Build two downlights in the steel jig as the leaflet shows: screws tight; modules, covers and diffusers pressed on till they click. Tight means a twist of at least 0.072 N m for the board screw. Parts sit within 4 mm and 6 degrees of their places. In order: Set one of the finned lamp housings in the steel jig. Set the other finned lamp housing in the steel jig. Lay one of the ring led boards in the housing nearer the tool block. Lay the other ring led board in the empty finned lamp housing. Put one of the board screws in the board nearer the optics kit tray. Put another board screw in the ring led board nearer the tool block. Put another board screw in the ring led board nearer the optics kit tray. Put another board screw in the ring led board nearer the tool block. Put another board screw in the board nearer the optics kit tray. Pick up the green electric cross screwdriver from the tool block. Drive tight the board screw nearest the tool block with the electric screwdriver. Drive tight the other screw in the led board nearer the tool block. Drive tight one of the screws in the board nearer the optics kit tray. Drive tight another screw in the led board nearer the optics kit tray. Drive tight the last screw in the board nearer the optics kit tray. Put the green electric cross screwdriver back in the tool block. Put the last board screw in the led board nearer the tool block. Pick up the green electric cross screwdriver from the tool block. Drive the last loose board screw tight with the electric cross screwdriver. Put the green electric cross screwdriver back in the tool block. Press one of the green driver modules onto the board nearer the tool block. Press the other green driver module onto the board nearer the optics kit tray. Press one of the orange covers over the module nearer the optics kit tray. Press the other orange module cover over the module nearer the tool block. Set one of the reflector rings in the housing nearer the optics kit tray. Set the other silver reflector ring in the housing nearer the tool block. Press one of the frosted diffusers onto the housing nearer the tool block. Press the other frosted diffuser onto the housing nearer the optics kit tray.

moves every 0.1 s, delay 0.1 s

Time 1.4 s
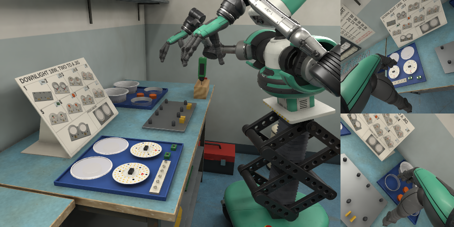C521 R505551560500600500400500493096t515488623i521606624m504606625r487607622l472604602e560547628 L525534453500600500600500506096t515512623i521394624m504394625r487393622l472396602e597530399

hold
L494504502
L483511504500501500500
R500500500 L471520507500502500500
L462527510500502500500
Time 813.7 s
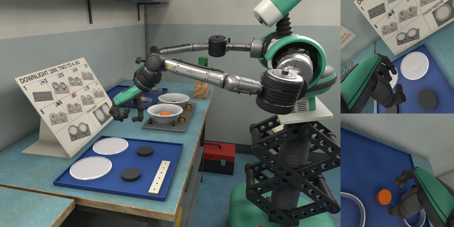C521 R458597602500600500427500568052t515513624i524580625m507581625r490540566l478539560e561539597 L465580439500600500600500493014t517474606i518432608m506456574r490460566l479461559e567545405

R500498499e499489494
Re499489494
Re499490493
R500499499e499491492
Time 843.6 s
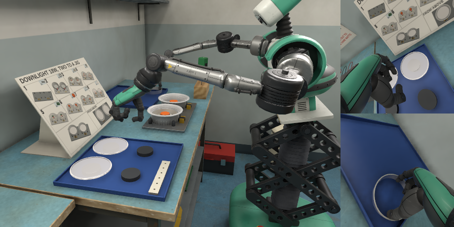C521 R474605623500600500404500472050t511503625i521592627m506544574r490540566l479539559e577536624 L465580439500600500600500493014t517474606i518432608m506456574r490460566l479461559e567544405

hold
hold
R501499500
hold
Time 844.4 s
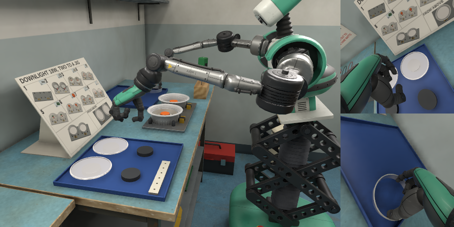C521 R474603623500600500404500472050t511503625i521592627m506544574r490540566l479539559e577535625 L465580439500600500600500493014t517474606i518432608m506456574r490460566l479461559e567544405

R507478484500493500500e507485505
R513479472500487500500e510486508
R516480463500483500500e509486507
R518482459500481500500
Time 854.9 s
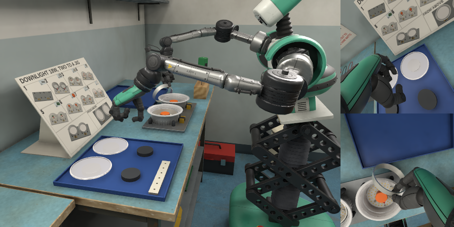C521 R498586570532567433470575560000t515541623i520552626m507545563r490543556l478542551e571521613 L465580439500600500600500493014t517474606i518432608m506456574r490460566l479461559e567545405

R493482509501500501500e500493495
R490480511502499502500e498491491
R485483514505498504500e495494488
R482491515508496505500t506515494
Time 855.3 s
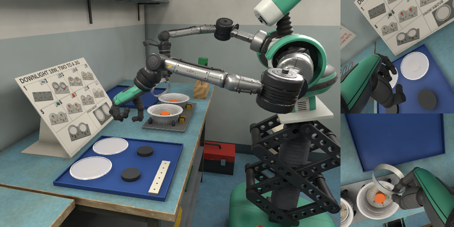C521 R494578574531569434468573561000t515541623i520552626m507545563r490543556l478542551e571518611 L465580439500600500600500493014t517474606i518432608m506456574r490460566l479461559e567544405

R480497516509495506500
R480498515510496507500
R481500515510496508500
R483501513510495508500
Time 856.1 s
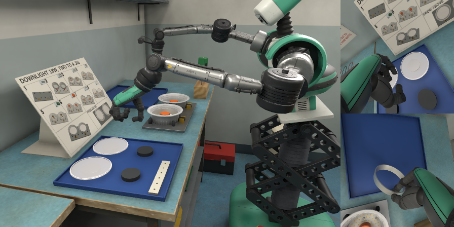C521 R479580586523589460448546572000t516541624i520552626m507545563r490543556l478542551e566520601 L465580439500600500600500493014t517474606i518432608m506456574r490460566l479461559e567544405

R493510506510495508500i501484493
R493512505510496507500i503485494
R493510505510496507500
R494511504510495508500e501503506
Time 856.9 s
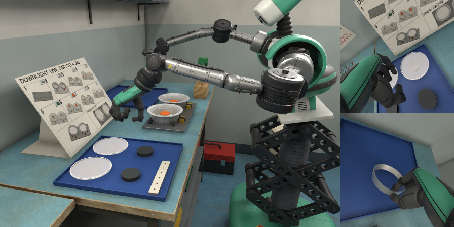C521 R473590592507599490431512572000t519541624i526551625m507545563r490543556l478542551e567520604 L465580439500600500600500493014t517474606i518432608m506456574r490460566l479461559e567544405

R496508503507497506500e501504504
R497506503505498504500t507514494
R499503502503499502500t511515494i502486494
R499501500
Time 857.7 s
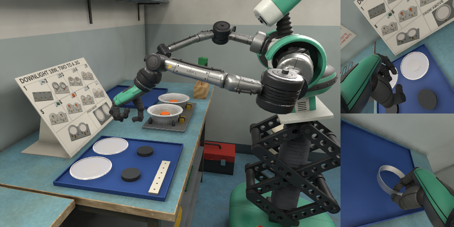C521 R471593593500600500428500569000t516541624i518552625m507545563r490543556l478542551e567523605 L465580439500600500600500493014t517474606i518432608m506456574r490460566l479461559e567544405

R500511501t505515494i503485494
R500513501
R500514500t497513495
R501514500t496512495i502484493
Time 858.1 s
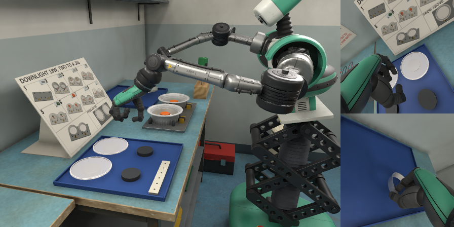C521 R471598593500600500428500569000t524542623i517552626m507545563r490543556l478542551e566525605 L465580439500600500600500493014t517474606i518432608m506456574r490460566l479461559e567544405

R501514500
R500512500e499511502
R500511500t496513495e499513503
R500507501
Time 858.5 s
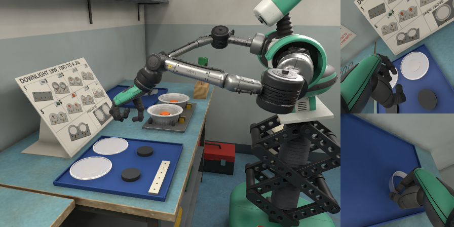C521 R471604593501600500428500569000t523542623i517552625m507545563r490543556l478542551e566528605 L465580439500600500600500493014t517474606i518432608m506456574r490460566l479461559e567544405

Rt494513495
hold
hold
R500500500
R500502500t493514494i503484493
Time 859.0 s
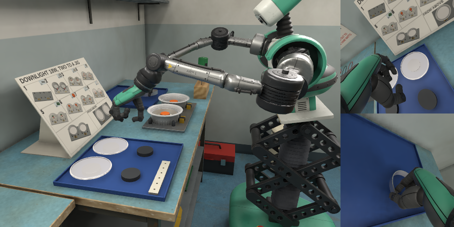C521 R471605593500600500428500569000t522541624i517552625m507545563r490543556l478542551e566530606 L465580439500600500600500493014t517474606i518432608m506456574r490460566l479461559e567544405

R500503500
R500504500
R500504500t492514494
R501504500
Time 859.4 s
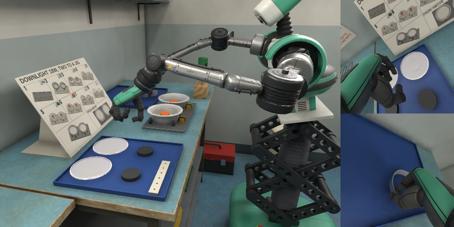C521 R471606593500600500428500569000t522541624i517552625m507545563r490543556l478542551e565531606 L465580439500600500600500493014t517474606i518432608m506456574r490460566l479461559e567544405

R501503500
hold
Rt491514494
hold
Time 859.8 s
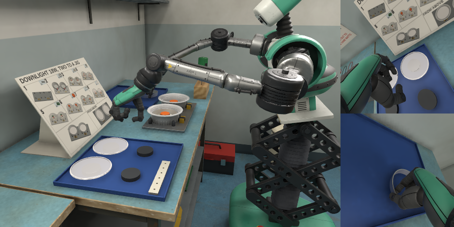C521 R471607593500600500428500569000t521541624i517552625m507545563r490543556l478542551e565532606 L465580439500600500600500493014t517474606i518432608m506456574r490460566l479461559e567544405

hold
Rt495507498i502491497
Rt501500500i500499500
Rt500499500i500501500
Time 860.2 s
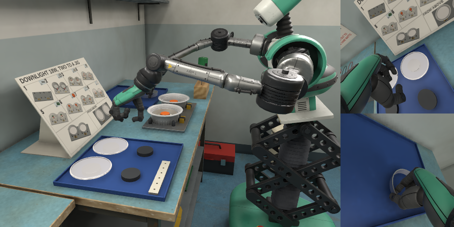C521 R471607593500600500428500569000t521540624i517552625m507545563r490543556l478542551e565532606 L465580439500600500600500493014t517474606i518432608m506456574r490460566l479461559e567544405

Rt500499500i500502500
Rt499499499i500502499
Rt499498500i499503500
Rt496490500i498511500m500498503r500499504l500499503
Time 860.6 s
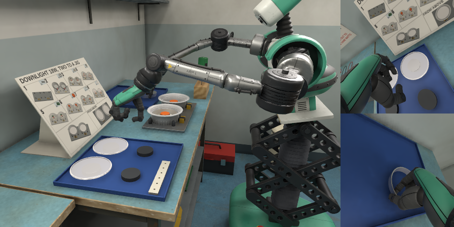C521 R471607593500600500428500569000t522538624i517554625m507545563r490543556l478542551e565532606 L465580439500600500600500493014t517474606i518432608m506456574r490460566l479461559e567544405

Rt495488500i498512500m500499503
Rt495491500m500499508r500498507l501498506
Rt497496500i500504500m500500505l500499503
Rr500500504
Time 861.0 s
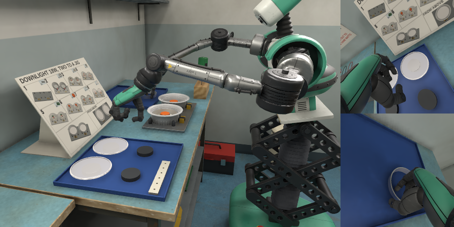C521 R471607593500600500428500569013t517527624i515566625m507544568r490541561l478540555e565532606 L465580439500600500600500493014t517474606i518432608m506456574r490460566l479461559e567544405

Rt499500500m500500502r500500502l500500502
Rr500500502
R500499500m499500502
Rm499500502r500500502l500500502
Rm500500502
R500498500m500500502
R500497500m500500502r500499500l501500501
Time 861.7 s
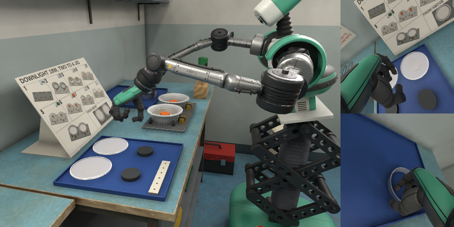C521 R471607593500600500428500569013t515527624i515566625m506543572r490541566l478540559e565532606 L465580439500600500600500493014t517474606i518432608m506456574r490460566l479461559e567544405

R500497500
hold
R501499500
hold
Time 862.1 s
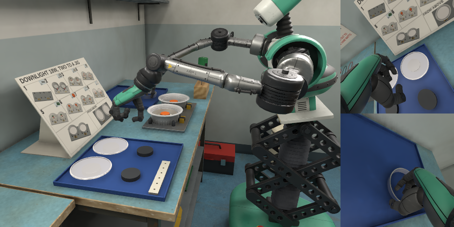C521 R471606593500600500428500569013t515527624i515566625m506543574r490540566l479539560e565531606 L465580439500600500600500493014t517474606i518432608m506456574r490460566l479461559e567544405

hold
R500490500t500494500i500506500
R499481503t500492500i500508500
R496476515
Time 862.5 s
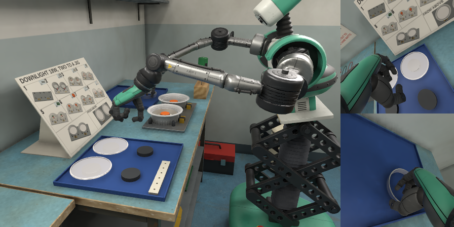C521 R471604593500600500428500569016t515525624i516569625m506543574r490540566l479539560e566531606 L465580439500600500600500493014t517474606i518432608m506456574r490460566l479461559e567544405

R494478528
R493482532
R493488528e503497503
R496494516e501499501
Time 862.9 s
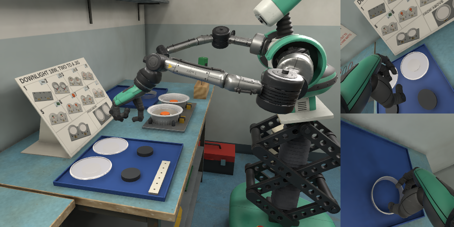C521 R468596604500600500428500569025t515519624i515574625m506543574r490540566l479539560e567529609 L465580439500600500600500493014t517474606i518432608m506456574r490460566l479461559e567544405

Re501500501
hold
hold
hold
R500499500e499492495
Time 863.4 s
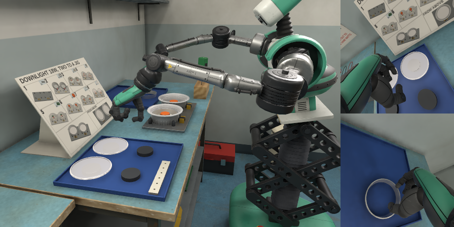C521 R467595606500600500428500569025t515519624i515574625m506543574r490540566l479539560e567528609 L465580439500600500600500493014t517474606i518432608m506456574r490460566l479461559e567544405

R500499499e499486491
Re498483488
R500499499e499485488
R499499499500499501500e498486488
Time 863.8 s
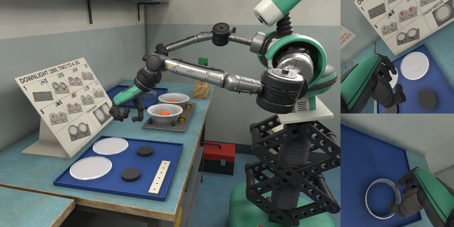C521 R467595606500600500428500569025t515519624i515574625m506543574r490540566l479539560e567524606 L465580439500600500600500493014t517474606i518432608m506456574r490460566l479461559e567544405

Re497487487
R500499500500500500500
hold
hold
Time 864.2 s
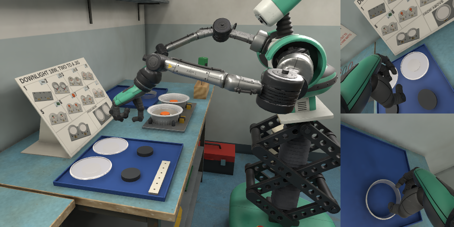C521 R467595606500600500427500569025t515519624i515574625m506543574r490540566l479539560e566519601 L465580439500600500600500493014t517474606i518432608m506456574r490460566l479461559e567544405

R500503499t500498500i500502500
R500507499t500493500i500508500
R500510498t500491500i500509500
R500510499
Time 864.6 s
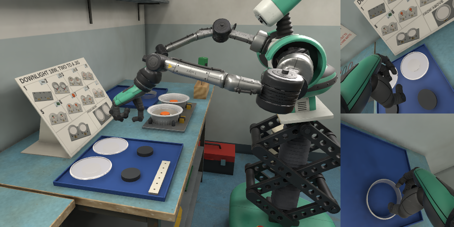C521 R467596606500600500428500569028t515517624i515577625m506543574r490540566l479539560e566520601 L465580439500600500600500493014t517474606i518432608m506456574r490460566l479461559e567544405

R500509499e499508503
R500509499e500510505
R500510499e499510503
R500509500e499508502
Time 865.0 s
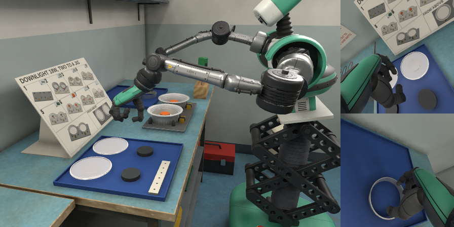C521 R467600605500600500427500569038t515510624i515583625m506543574r490540566l479539560e565523602 L465580439500600500600500493014t517474606i518432608m506456574r490460566l479461559e567544405

R500510500e499509502
R500510500e498509502
R500509501e499508502
R500509500e500508502
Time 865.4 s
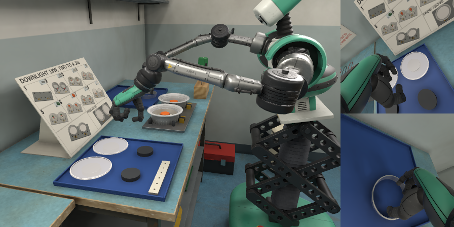C521 R467604605500600500427500569038t515510624i515583625m506543574r490540566l479539560e565527603 L465580439500600500600500493014t517474606i518432608m506456574r490460566l479461559e567544405

hold
R501502500
hold
hold
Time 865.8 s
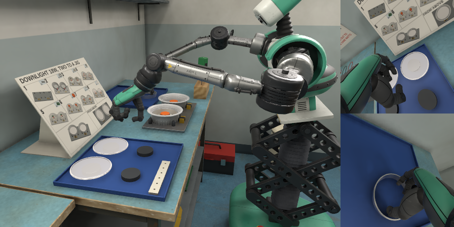C521 R467607605500600500427500569038t515510624i515583625m506543574r490540566l479539560e565529603 L465580439500600500600500493014t517474606i518432608m506456574r490460566l479461559e567544405

Rt499494500i503508500
Rt499492500i503505500
Ri503504500
Rt499494500i503501500
Rt499496500
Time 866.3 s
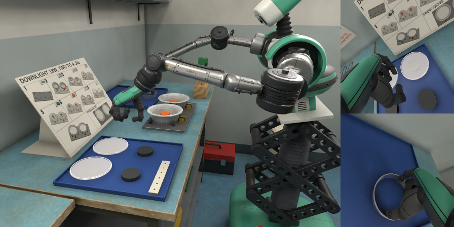C521 R467607605500600500427500569048t514504624i518589625m506543574r490540566l479539560e565529603 L465580439500600500600500493014t517474606i518432608m506456574r490460566l479461559e567544405

hold
hold
Rt498498500i501499501
Rt496497500i500498501
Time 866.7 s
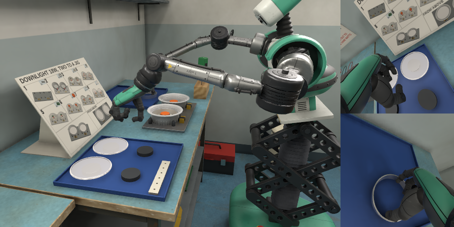C521 R467607605500600500427500569051t514501624i520589626m506543574r490540566l479539560e565529603 L465580439500600500600500493014t517474606i518432608m506456574r490460566l479461559e567544405

Rt495496500i500497501
Rt495496499i500500501
Rt497498499i500504500
Rt497501499
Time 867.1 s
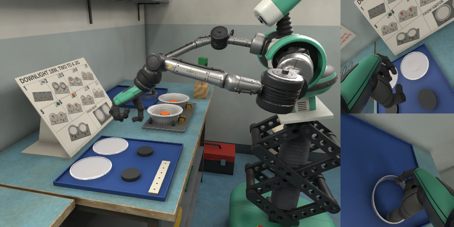C521 R467607605500600500427500569052t509498624i521586627m506543574r490540566l479539560e565529603 L465580439500600500600500493014t517474606i518432608m506456574r490460566l479461559e567544405

Rt498502499i499500501
Rt499504499i499497501
Rt501503499i499497501
Rt502500500i500503500
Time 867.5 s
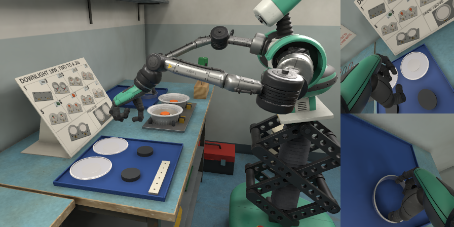C521 R467607605500600500427500569049t507501623i520587628m506543574r490540566l479539560e565529603 L465580439500600500600500493014t517474606i518432608m506456574r490460566l479461559e567544405

Rt503497501i501508499
Ri501508499
Ri501508499
Rt500497500i501508499
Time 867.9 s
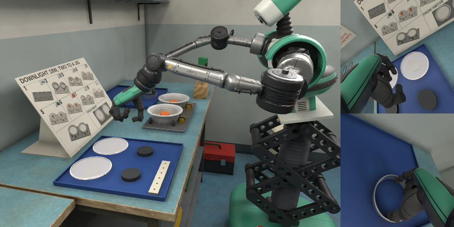C521 R467607605500600500427500569050t509502624i520590628m506543574r490540566l479539560e565529603 L465580439500600500600500493014t517474606i518432608m506456574r490460566l479461559e567544405

R500500500t499494499
Rt499491498i501508498
Rt498488498
Rt498488498i500508498
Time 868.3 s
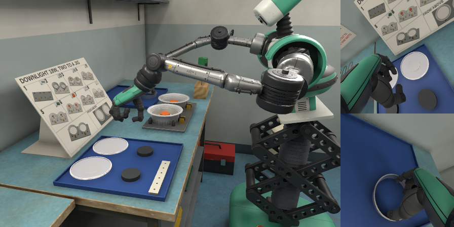C521 R467607605500600500427500569049t510503624i521591628m506543574r490540566l479539560e565529603 L465580439500600500600500493014t517474606i518432608m506456574r490460566l479461559e567544405

Rt499489498
R500499500
R500498500e500502502
R500496500e501503504
R501495501e501502505
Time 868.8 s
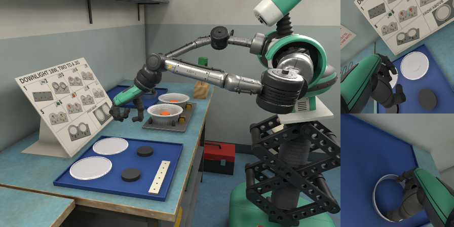C521 R467607605500600500427500569050t510502624i520590628m506543574r490540566l479539560e565529603 L465580439500600500600500493014t517474606i518432608m506456574r490460566l479461559e567544405

R501494501e502500504
R501494500e500500503
R500495500e501500502
hold
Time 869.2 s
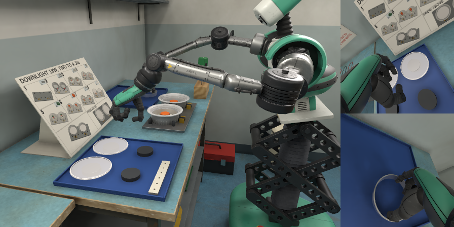C521 R467604605500600500427500569050t510502624i520590628m506543574r490540566l479539560e565530605 L465580439500600500600500493014t517474606i518432608m506456574r490460566l479461559e567544405

R500499500500501500500
hold
hold
hold
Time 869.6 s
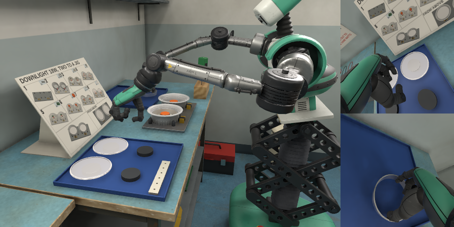C521 R467604605500600500428500569050t510502624i520590628m506543574r490540566l479539560e565530605 L465580439500600500600500493014t517474606i518432608m506456574r490460566l479461559e567544405

R501492500
R502483499e504496507
R505476493
R510475486
R514476479
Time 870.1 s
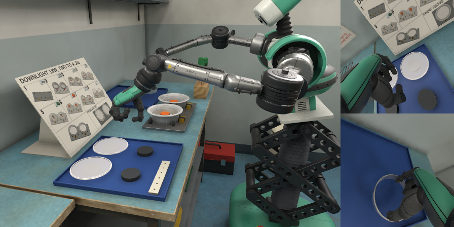C521 R468598604500600500428500569050t510502624i520590628m506543574r490540566l479540560e567528607 L465580439500600500600500493014t517474606i518432608m506456574r490460566l479461559e567544405

R517480475
R519485472
R520488472
R520492471t502506502
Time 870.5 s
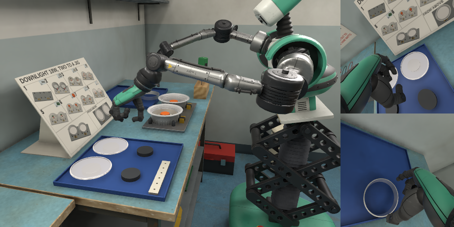C521 R474590594499600500428499569062t509494623i521598626m506543574r490540566l479539560e570520609 L465580439500600500600500493014t517474606i518432608m506456574r490460566l479461559e567544405

R520494472t502507502e503487498
R514497482e503491497
Re500496498
hold
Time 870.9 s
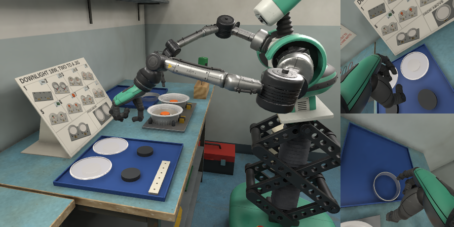C521 R482587584499600500428499569058t511499624i521599626m506543574r490540566l479539560e572515609 L465580439500600500600500493014t517474606i518432608m506456574r490460566l479461559e567544405

R499499500
hold
R501499500t500502500i500502499m500497499
Rt502512500m500499502
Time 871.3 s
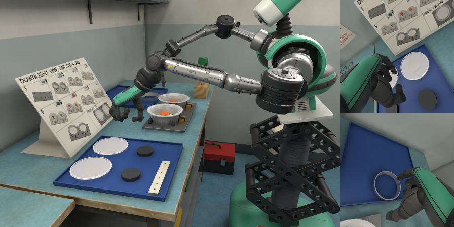C521 R482587584500600500428500569057t511499624i521599626m506543574r490540566l479540560e571515609 L465580439500600500600500493014t517474606i518432608m506456574r490460566l479461559e567544405

Ri500501499m500501504
Rt502511500i500498500m499501504
Rt501508500m499501504
Rt501506500i500496501m499501504
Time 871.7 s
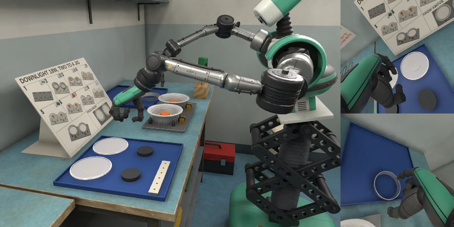C521 R482587584500600500428500569046t513510624i521600625m506543577r490540566l479540560e572515609 L465580439500600500600500493014t517474606i518432608m506456574r490460566l479461559e567544405

Rm500502504
Rm500502504
Ri500499500m500502504
Rm500502504
